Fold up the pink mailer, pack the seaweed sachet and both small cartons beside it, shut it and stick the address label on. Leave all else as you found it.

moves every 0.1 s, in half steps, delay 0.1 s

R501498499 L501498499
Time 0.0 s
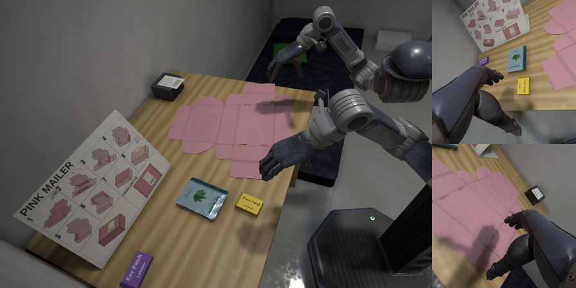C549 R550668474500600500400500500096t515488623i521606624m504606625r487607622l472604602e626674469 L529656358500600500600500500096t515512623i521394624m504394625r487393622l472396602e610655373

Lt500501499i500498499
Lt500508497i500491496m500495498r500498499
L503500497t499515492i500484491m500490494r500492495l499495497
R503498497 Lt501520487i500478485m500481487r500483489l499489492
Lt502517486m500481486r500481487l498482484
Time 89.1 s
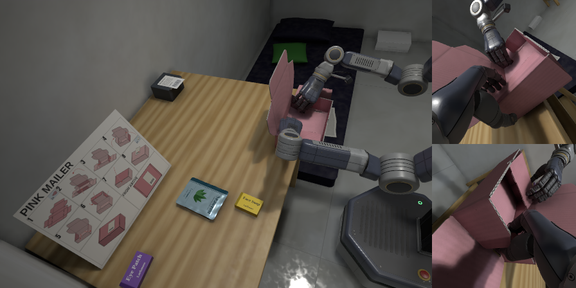C549 R567706466458590512460493409000t519542622i520554626m505550624r488546620l473547609e664678460 L545696419489592538456530416061t515491624i521413625m504417625r488416622l472414609e605671357

L507516495500500511500t500495500i500501500r500505500l500505500
L513528490500500522500t500495500r500505500
L510530492500500522500t500496500r500505500l500504500
L501524497502498521500t500496500r500505500l500505500
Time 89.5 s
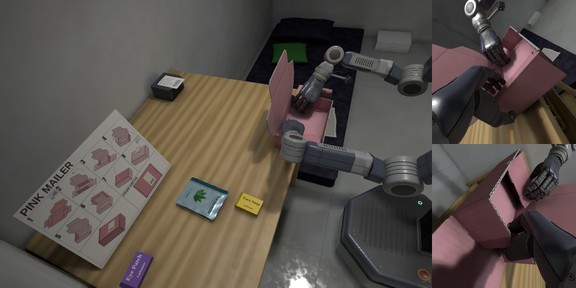C549 R567706466458590512460493409000t519542622i520554626m505550624r488546620l473547609e664678460 L546698418482590539454527416057t515486624i521412625m504416625r488420622l472419609e609674355

L497518499501498519500t500496500r500505500
L496516500502498514500r500505500l500505500
L496510500502500510500t500497500r499500500l500505500
L495504498500500504500t500497500r500499500l500505500
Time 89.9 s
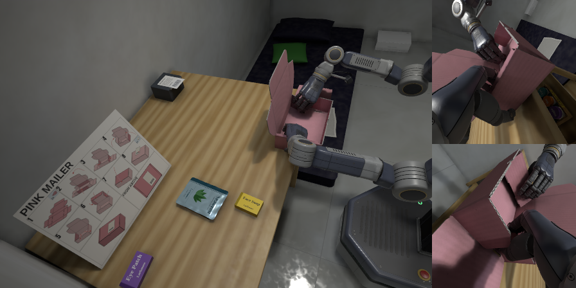C549 R567706466458590512460493409000t519542622i520554626m505550624r488546620l473547609e664678460 L546702417470586540451522416053t515482624i521412625m504417625r488425622l472424609e615677353

Lt500497500l500505500
L495502498t500496500l500505500
L497502497l500505500
L497500497t500496500l500505500
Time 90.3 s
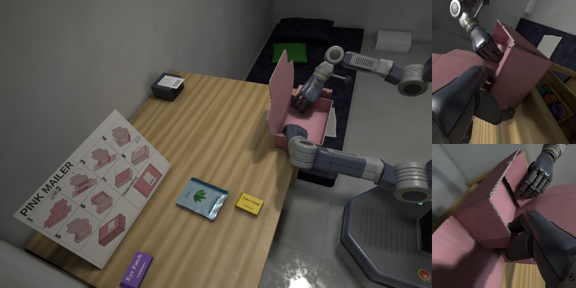C549 R567706466458590512460493409000t519542622i520554626m505550624r488546620l473547609e664678460 L545702417468586541451522416050t515479624i521412625m504416625r488424622l472430609e615677353

L496500495t500497500l500505500
L494500496t500497500l500503500
L494500496t500497500l501500500
L496500495t500497500
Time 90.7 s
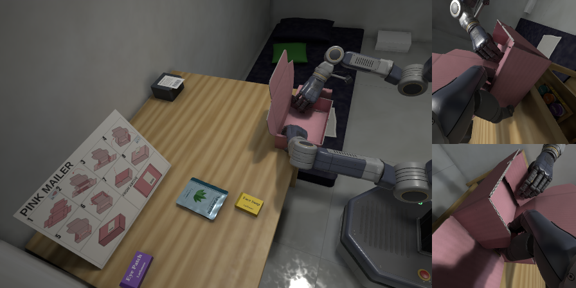C549 R567706466458590512460493409000t519542622i520554626m505550624r488546620l473547609e664678460 L545702416468586540451521416046t515475624i521412625m504416625r488423622l472435610e615677353

Lt499497500
Lt499497500
Lt500497500
Lt500497500
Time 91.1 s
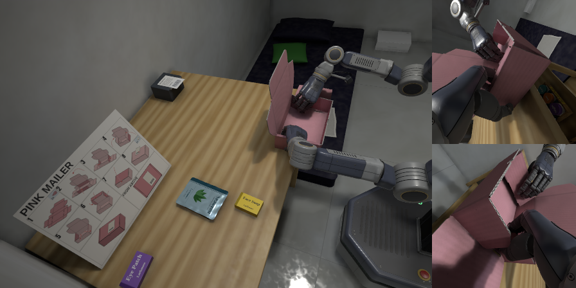C549 R567706466458590512460493409000t519542622i520554626m505550624r488546620l473547609e664678460 L545702415468586540451521416041t515470624i521412625m504416625r488423622l473433610e615677353

Lt500497500
Lt500497500
Lt500497500
Lt500497500
Lt500497500
Lt500499500
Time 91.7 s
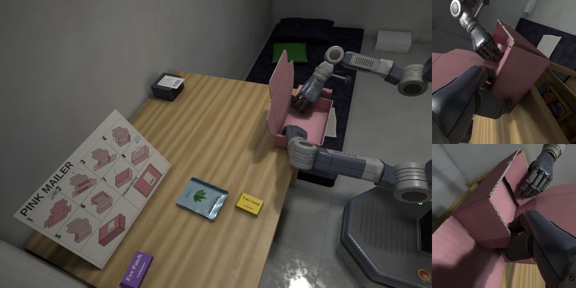C549 R567706466458590512460493409000t519542622i520554626m505550624r488546620l473547609e664678460 L545702415468586540451521416037t515466625i521412625m504416625r488423622l473433610e615677353

Lt501488495i499509500m500504499r500497500l500485500
Lt503474488i499518499m500508499
Lt505464481i499524498m500512498
Lt504471485i500518498m500508499r500500499l500498499
Lt504473485i500513498m500506499r500505499l499500500
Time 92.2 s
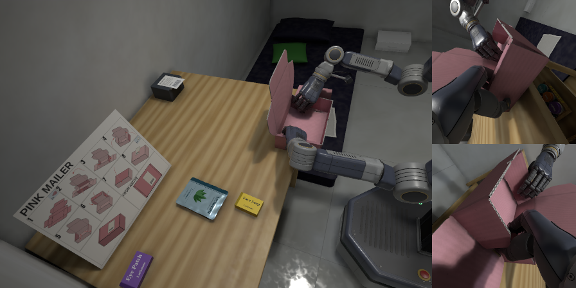C549 R567706466458590512460493409000t519542622i520554626m505550624r488546620l473547609e664678460 L544702414467586540452521415018t515457621i521423625m504423624r488420622l473419610e615677353

Lt504475486i500509498
Lt504473485i499511497m500505499r500505500l500501500
Lt505472485i499511497m500505499r500504500l500501500
Li499512497m500506499r500504500
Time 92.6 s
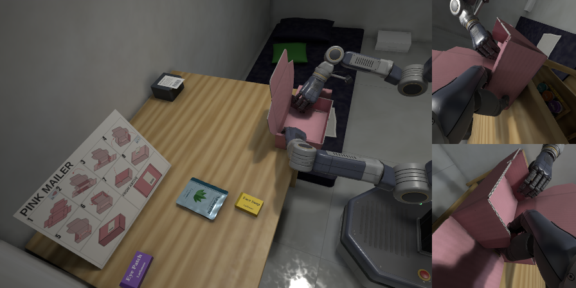C549 R567706466458590512460493409000t519542622i520554626m505550624r488546620l473547609e664678460 L543702414467586540452521415010t515453620i521429624m504428623r488425621l472419610e615677352

Lt505472484r500504500l500501500
Lt505471483r500504500
Lm500503499r500504500
L506494510l500501500
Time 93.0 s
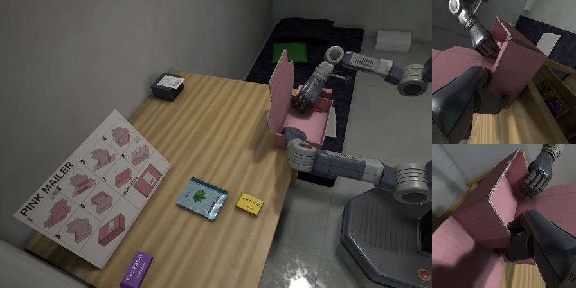C549 R567706466458590512460493409000t519542622i520554626m505550624r488546620l473547609e664678460 L543702414467586539452520415004t515452621i520433623m504432623r488430621l473420610e615677352

L505494507r500499500
L502496506r500498500
L502496504i500509498m500504499r500499500l500501500
L503494503t504472483r500503499
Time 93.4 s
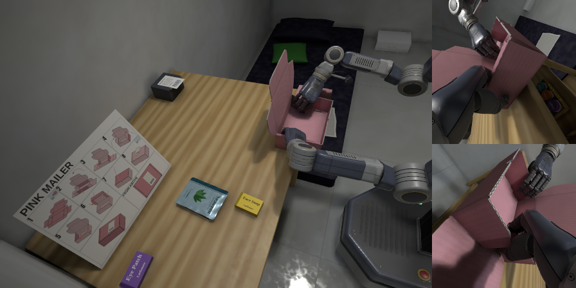C549 R567706466458590512460493409000t519542622i520554626m505550624r488546620l473547609e665678460 L543703413467586539452520415004t515451621i520432624m504431623r488429621l473421609e615677352

Lt504471483i500512497m500506498r500505499
Lt504471484l500501500
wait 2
R504540500497500482500 L502504510499498507500
R503538501493500466500 L504514514491492515500
R503538503493500468500 L504524516487490516500
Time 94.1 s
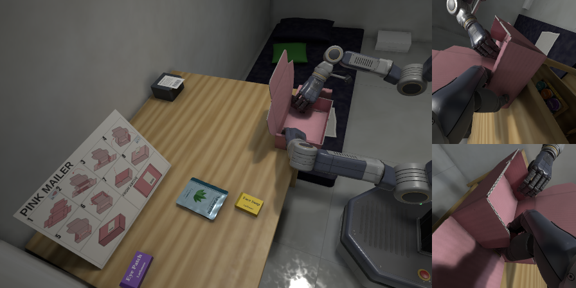C549 R567706466461592511459494409000t520542622i520554626m505550624r488546620l473547609e663677461 L543703413464586537453517414004t515450622i521432624m504431623r487430621l473423609e616678352

R506538504496500476500 L505534517483488518500m500507498l500501500
R509538507499500483500 L504542520479484517500t505470481i500513497m500507499
R513538510 L504548520479484517500
R514538514500500489500 L502546516491492515500
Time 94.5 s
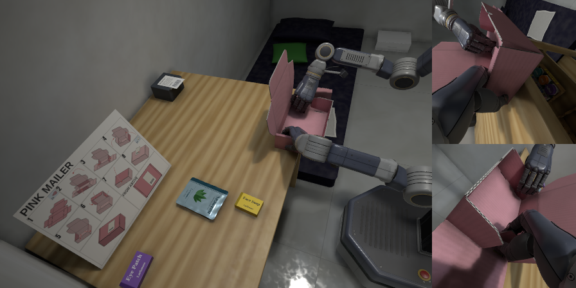C549 R567706466475596508458497409000t520543622i520554626m505550624r489545619l473547609e656673465 L543704413448583523461501408003t513450622i521432624m504431623r487430621l473423609e623680351

R512538514 L504544509499500509500
R511538517 L503542507499504503500
R512538519501502491500
hold
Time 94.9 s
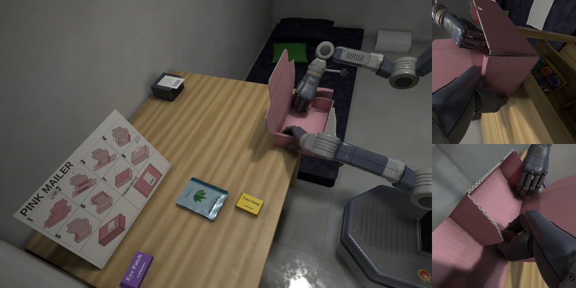C549 R568706468476597507459496409000t520543622i520555627m505551624r488546620l473547609e656673466 L543705414440578520465497406003t511450622i521432624m504431624r487430621l473423609e627682350

hold
hold
L503546507t508476486i500509498m500505499r501504499
L503550507t506483491i500505499m500503499r501503500
L503552507t506487495i500502500m500501500r501502500
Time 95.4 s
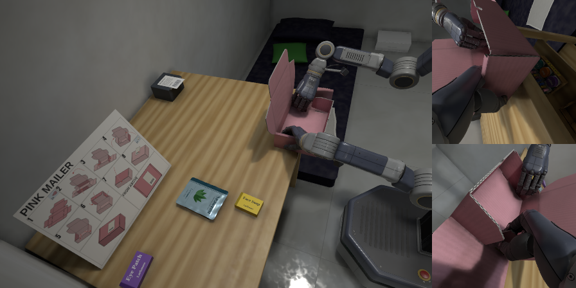C549 R568706468476597507458496409000t520543622i520555627m505551624r488548620l473547609e657673466 L543705414440578520465497406004t511450622i521432624m504431624r487430621l473423609e627682350

Lt506490496i500500501
Lt506492497i500499500m500499500
Lt505493497i500498500m500499500r500501500l500499500
Lt505494498i500498500m500499501
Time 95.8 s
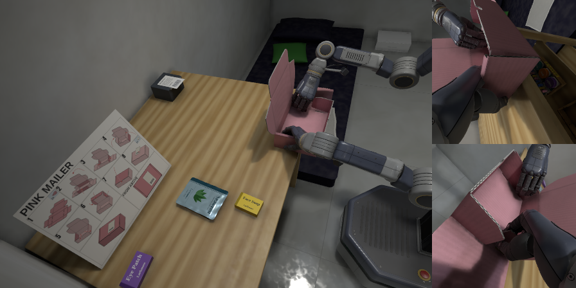C549 R568706468476597507458496409000t520543622i520555627m505551624r488548620l473547609e657673466 L543706415442579519465497406007t511453622i521431624m504430624r488431621l473423609e626681350

Li500498501
L502546504500504504500t505495499i500497501m500499501
L502552504l500499500
L502558504
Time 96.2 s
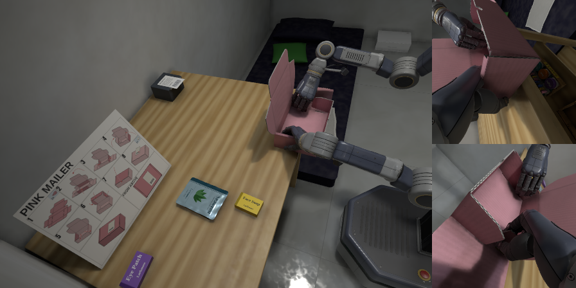C549 R568706468476597507458496409000t520543622i520555627m505551624r488548620l473547609e657673466 L543706415443579520465498406009t512455623i521432624m504429625r488431622l473423609e626681350

L501560502
R505538513 Lt503494498l500499500
hold
hold
L499550503497506503500t503496499
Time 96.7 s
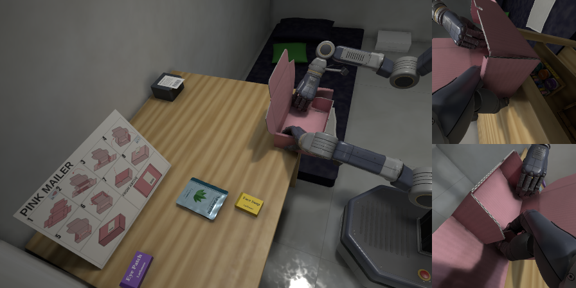C549 R568706468476597507458496409000t519543622i520555627m505552624r488548620l473547609e657673466 L543706415443580520465498406010t512455624i520432624m504429625r488431621l473421609e626681350

L499540503497506499500t503505500i501498501m500501500l499504500
L500530504498506496500t503515501i501500501m500503500l500508500
L500522504500506494500t502517500m500504500r500501500l500508500
L500512504499506492500t501514500i501498502
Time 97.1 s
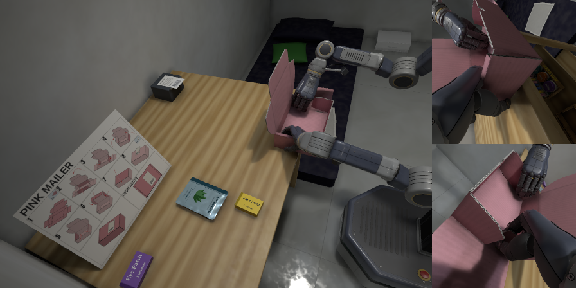C549 R568706468477597507458496409000t520543622i521555627m505552624r488548620l473547609e657673466 L544706416447582520463499407016t515464624i519435624m504431625r488431621l473427610e624681351

L499504503497504493500t500507500
L502504504498504494500i502496502
L502504504
Li502496501
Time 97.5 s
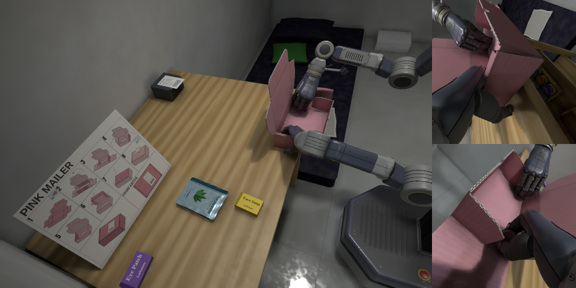C549 R568706468477597506458496409000t520543622i521555627m505552624r488548620l473547609e657673466 L544706416451585521461500408025t515474624i520434625m504433625r488432621l473430610e621680352

Li502497501
Li502497501
hold
L502510504
L502518506
L502528504i500497500
L502538504i500496500
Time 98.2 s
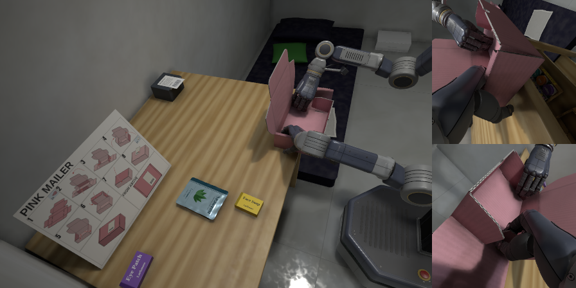C549 R568706468477597507458496409000t520543622i521555627m505552624r488548620l473547609e657673466 L543706416451584522461501408025t515474624i522434626m504433625r488432621l473430610e621680352

L500544500i501494501
L498544501
L497542499i502492503
Li503491503
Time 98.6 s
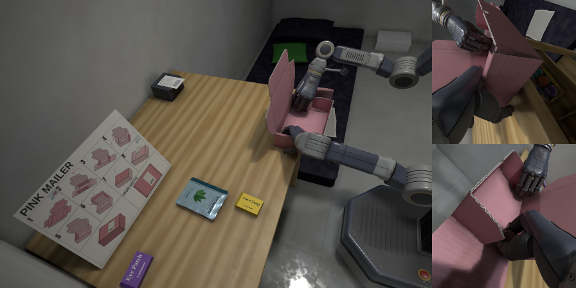C549 R568706468476597507458496409000t520543622i521555627m505552624r488548620l473547609e657673466 L544706417451584524460502408024t515474624i520436623m504433625r488432621l473430610e622680352

Li503490503
hold
Li503489504
Li504488504
L498550501
L498558501i504487503
Li504486503
L497558499i505484504
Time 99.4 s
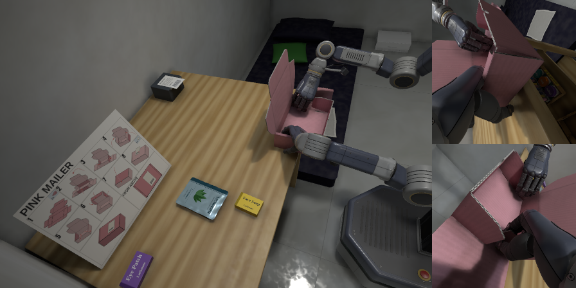C549 R568706468476597507458496409000t520543622i521555627m505552625r488548621l473547609e657673466 L544706417450583525460503408024t515474624i520437624m504433625r488432621l473430610e622680352

hold
Li505483504
Li505482504
Li505481504
Li506480504
L497550499495502493500
L498540496499506492500i506479503
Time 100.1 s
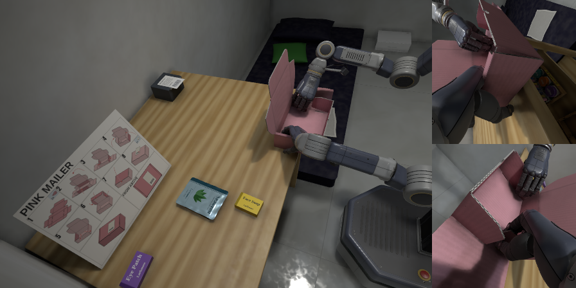C549 R568706468476597507458496409000t520543622i521555627m505552624r488548621l473547609e656673466 L544706416451583525460504408024t515474624i521436625m504433625r488432621l473430610e622680352

L499530498501508491500
L500520500502508490500i506479502
L501510497505510491500
L498500496507510491500i504485501
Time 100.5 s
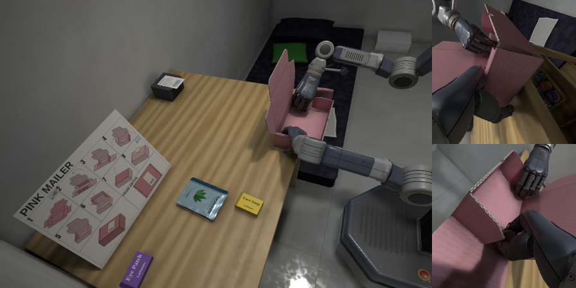C549 R568706469477597506458496409000t520543622i521555627m505552624r488548620l473547609e657673466 L544706416456585530457509410028t515474624i523429626m504433625r488432621l473430610e620679352

L497490497510510492500i502496500
L497484499510508494500i496512499
L501490502506506498500i495516498
L500498504502502499500i495515498
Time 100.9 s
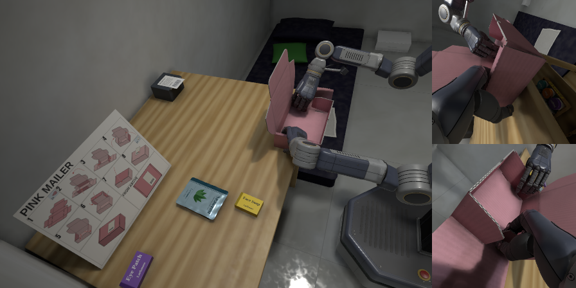C549 R568706468477597506458496409000t520543622i521555627m505552624r488548620l473547609e657673466 L544703415463585538452518414032t515474624i524422627m504433625r488432621l473430610e617678352

hold
hold
L499502503
hold
L502502504501502497500t500496500i500505500m500505500r500505500l500505500
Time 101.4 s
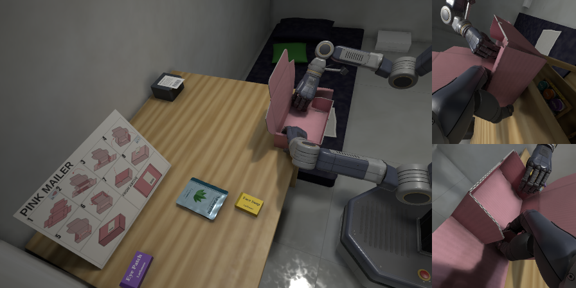C549 R568706468477597506458496409000t520543622i521555627m505552624r488548620l473547609e657673466 L544703415463585539452518414026t515474624i521433625m504433625r488432621l473430610e617678352

L502500504501504493500
L500500504501502493500t500496500i500505500m500505500r500505500l500505500
Lt500496500i500505500m500505500l500506500
Lt500496500i500505500m500505500r500499500l500503500
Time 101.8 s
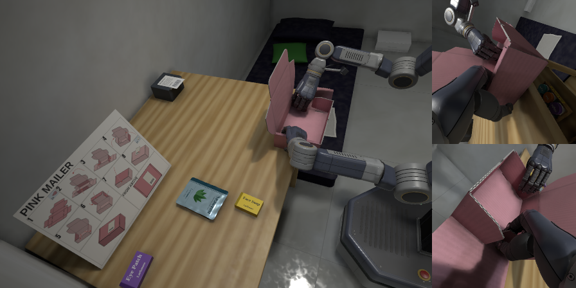C549 R568706468477597506458496409000t520543622i521555627m505552624r488548620l473547609e657673466 L544703416467585540451521415017t515470624i521438625m504438625r488437622l473435610e615677352

Lt500496500i500506500m501500500l500500499
L498502501499500498500t500496500i500501500
Lt500496500
L498504501500500500500t500496500m500499500
